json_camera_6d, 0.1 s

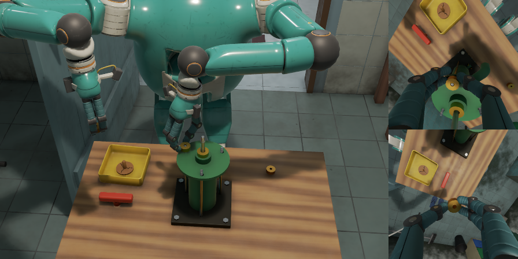R -232 -12 1125, 7 83 56, 40 49 -78, 15, tips 0 -17 144, 12 15 146, -12 16 146. L -32 30 1230, -13 79 61, 75 -32 57, 14, tips 0 15 145, 12 -12 146, -12 -19 147. Base. Camera 1049, -1 -74 -67
{"right": {"position": [-0.232, -0.012, 1.125], "rotation": [0.915, -0.279, 0.292, 0.397, 0.491, -0.775], "gripper": 0.015, "thumb": [0.000, -0.017, 0.144], "index": [0.012, 0.015, 0.146], "middle": [-0.012, 0.016, 0.146]}, "left": {"position": [-0.032, 0.030, 1.230], "rotation": [-0.645, -0.531, 0.550, 0.753, -0.319, 0.575], "gripper": 0.014, "thumb": [0.000, 0.015, 0.145], "index": [0.012, -0.012, 0.146], "middle": [-0.012, -0.019, 0.147]}, "base": [0.000, 0.000, 0.000]}

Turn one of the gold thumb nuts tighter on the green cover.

{"right": {"position": [-0.230, -0.010, 1.124], "rotation": [0.915, -0.278, 0.292, 0.398, 0.493, -0.774], "gripper": 0.000, "thumb": [0.000, 0.002, 0.136], "index": [0.012, 0.000, 0.140], "middle": [-0.012, 0.000, 0.139]}, "left": {"position": [-0.020, 0.038, 1.222], "rotation": [-0.631, -0.519, 0.576, 0.767, -0.311, 0.561], "gripper": 0.016, "thumb": [0.000, 0.017, 0.146], "index": [0.012, -0.016, 0.147], "middle": [-0.012, -0.014, 0.146]}, "base": [0.000, 0.000, 0.000]}
